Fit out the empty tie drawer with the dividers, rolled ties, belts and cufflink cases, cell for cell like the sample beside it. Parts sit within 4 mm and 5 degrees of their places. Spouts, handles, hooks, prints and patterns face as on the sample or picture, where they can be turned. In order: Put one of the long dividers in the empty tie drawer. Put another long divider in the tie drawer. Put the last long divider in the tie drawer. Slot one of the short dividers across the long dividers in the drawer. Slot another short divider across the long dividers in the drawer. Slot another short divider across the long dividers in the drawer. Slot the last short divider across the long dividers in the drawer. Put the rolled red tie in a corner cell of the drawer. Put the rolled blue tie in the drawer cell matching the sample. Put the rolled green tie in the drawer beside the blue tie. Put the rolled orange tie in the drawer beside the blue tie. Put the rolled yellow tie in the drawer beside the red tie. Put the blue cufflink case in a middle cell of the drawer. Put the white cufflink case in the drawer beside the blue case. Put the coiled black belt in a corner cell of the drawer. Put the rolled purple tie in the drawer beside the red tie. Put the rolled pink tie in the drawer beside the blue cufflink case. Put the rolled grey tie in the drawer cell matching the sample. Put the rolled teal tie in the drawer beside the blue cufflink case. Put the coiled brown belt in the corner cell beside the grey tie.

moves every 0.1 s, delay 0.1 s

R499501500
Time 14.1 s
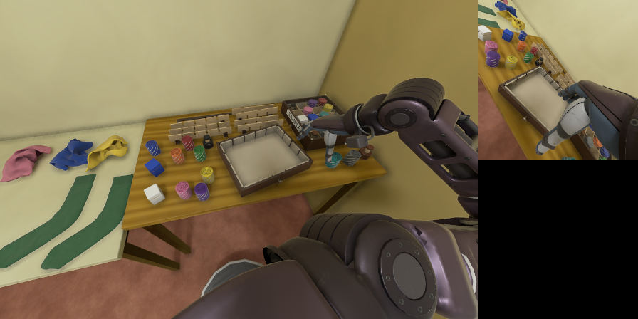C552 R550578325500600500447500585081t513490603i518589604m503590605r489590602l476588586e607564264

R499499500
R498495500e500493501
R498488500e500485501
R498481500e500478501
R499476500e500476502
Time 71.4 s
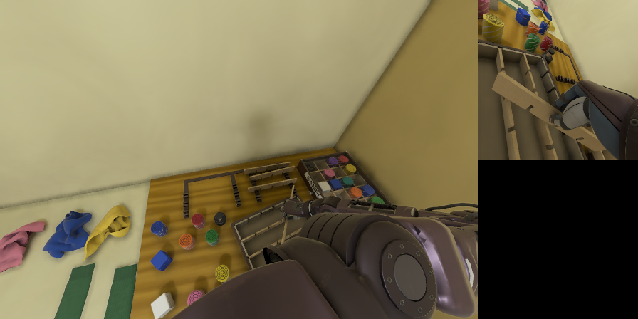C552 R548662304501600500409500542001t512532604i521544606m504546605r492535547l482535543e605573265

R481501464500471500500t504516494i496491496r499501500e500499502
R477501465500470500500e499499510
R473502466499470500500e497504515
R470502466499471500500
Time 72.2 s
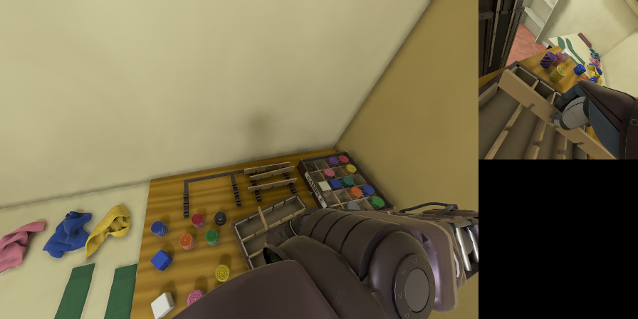C552 R530662279500600501405501469001t512532604i519545606m504546605r491536547l482535543e602579269

R486501490500490500500
hold
R496501499
hold
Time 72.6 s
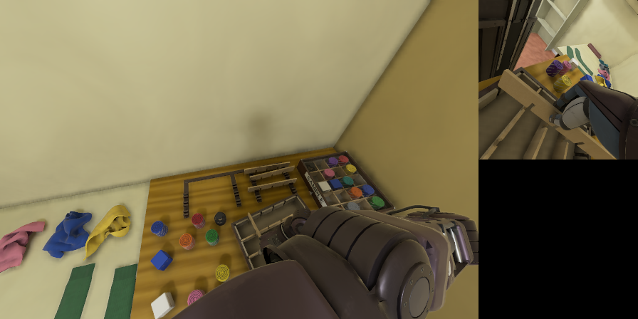C552 R526662275501600501409501458001t512532604i519545606m504546605r491536547l482535543e600585270

hold
Rt503515494i499490496
hold
hold
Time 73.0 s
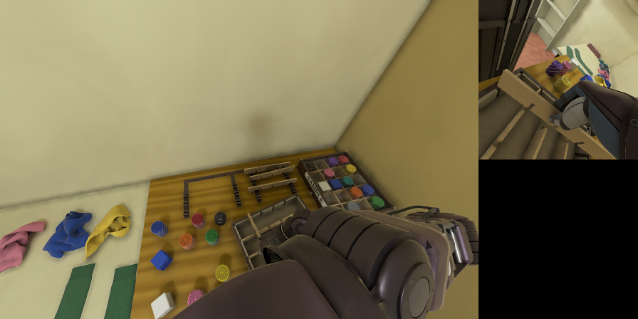C552 R526662275500600501409501458001t512532604i520544606m504546605r491536547l482535543e599585270

R499503500499500502500
R500505499498500503500
R500507499498500504500
R500508499498501505500
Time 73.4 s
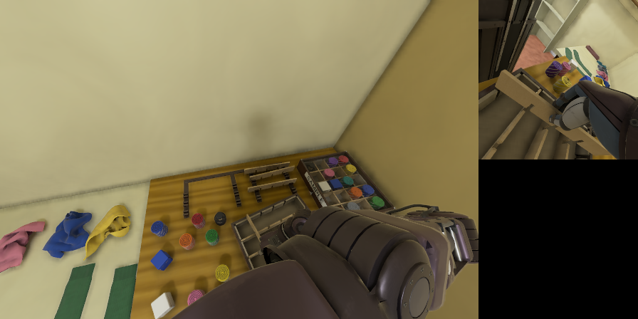C552 R526663275498600499409497458001t512531604i521544606m504546605r491536547l482535543e600585271

R500509500499501504500
R500510500499501503500
R499511500
R499511500
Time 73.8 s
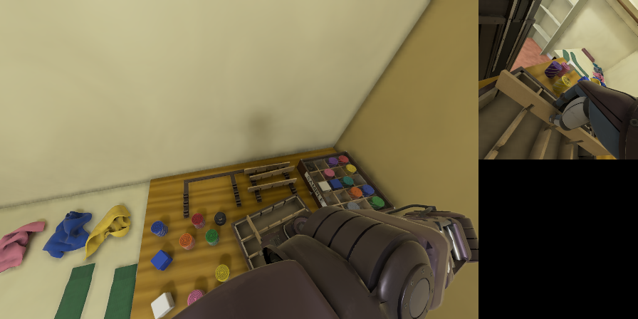C552 R526666274492600497409492460001t512531604i521544606m504546605r491536547l482535543e599585271

R499510499
R499510500
R500510500
hold
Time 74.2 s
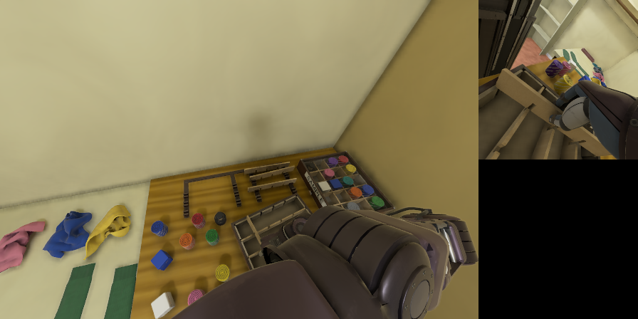C552 R526668275492600497409491460001t512531604i521544606m504545604r491536547l482535543e598587270

hold
hold
R500505501500501500500
R500504501500503500500
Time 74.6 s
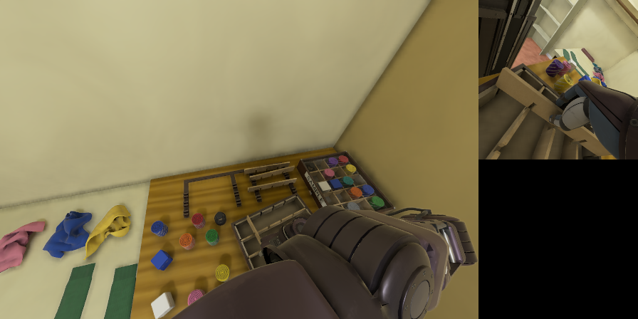C552 R526669274492600497409491460001t512531604i521544606m504545604r491536547l482535543e598587270

R500502501499503500500
R500500501499503501500
R500497501
R499493500
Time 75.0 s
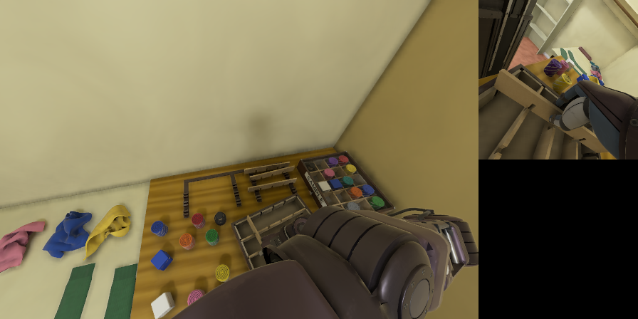C552 R526668275490599497407490463001t512531604i521544606m504546605r491536547l482535543e599587270

R498490500
R498491500
R499495500
hold
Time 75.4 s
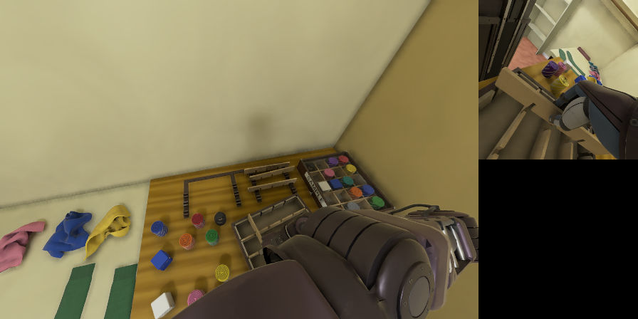C552 R526664275490599497407490464001t512531604i521544606m504546605r491536547l482535543e600584271

hold
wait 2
R498503500502501500500
R498505500503501500500
R498507499503501500500
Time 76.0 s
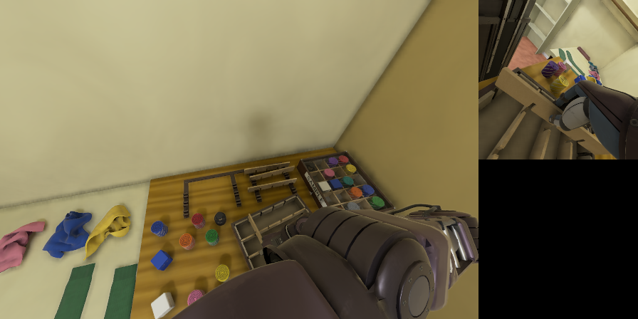C552 R526665274490599498407490464001t512531604i521544606m504546605r491536547l482535543e600583270

R498510499502501499500
R498511500
R499511500t502516495i497490496
R499511500
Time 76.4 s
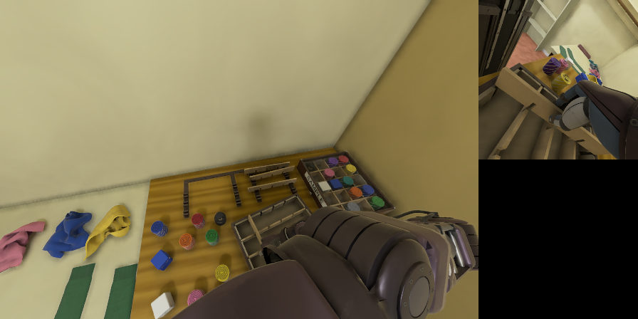C552 R526668274491600501407491465001t512531604i521544606m504546605r491536547l482535543e599586268

R499510500
hold
hold
hold
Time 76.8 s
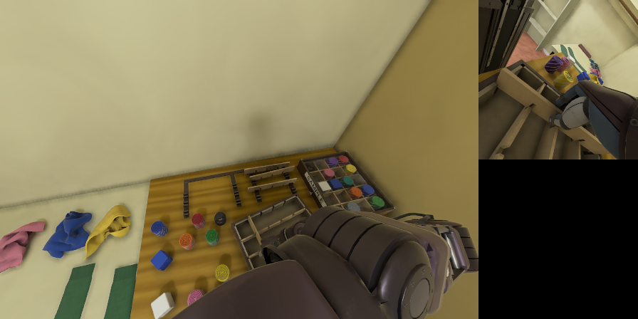C552 R526671274491600500407491465001t512531605i521544606m504545605r491536547l482535543e598588267

R499505500501500500500t503520492i496488495m500491496
R499509500t505530484i495483491m500487492
R499511500t506535479i494480489m499484489
R499511501t506535479m499483489
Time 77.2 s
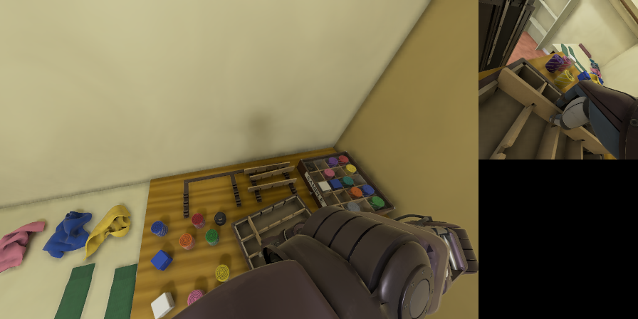C552 R526672274491600501407492465000t512532604i519544606m504545605r491536547l482535543e598589267

R499512501
R499513500i494480489m498484491
R499514499500500500500
R500515499
